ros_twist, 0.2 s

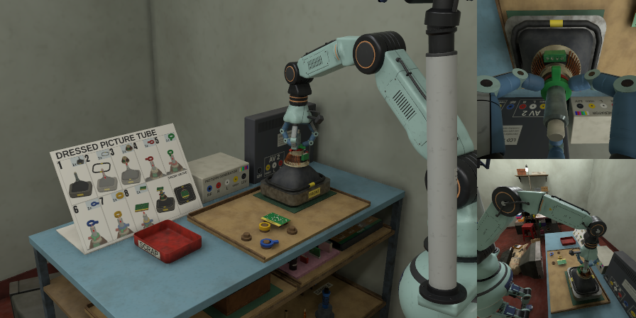R 562 -138 184, -1 0 -100, 53 85 0, 34, tips 0 -25 132, 21 12 132, -22 12 133. Base. Camera -415 1086 722, 67 -65 -35, -70 -72 0

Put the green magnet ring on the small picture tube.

twist: {linear: {x: 0.002, y: -0.001, z: 0.002}, angular: {x: 0.00, y: 0.00, z: 0.00}}
gripper: {position: 0.041}
thumb: {thumb_x: 0.000, thumb_y: -0.022, thumb_z: 0.004}
index: {index_x: 0.022, index_y: 0.014, index_z: 0.004}
middle: {middle_x: -0.022, middle_y: 0.014, middle_z: 0.004}
cmd_vel: {linear: {x: 0.000, y: 0.000}, angular: {z: 0.00}}
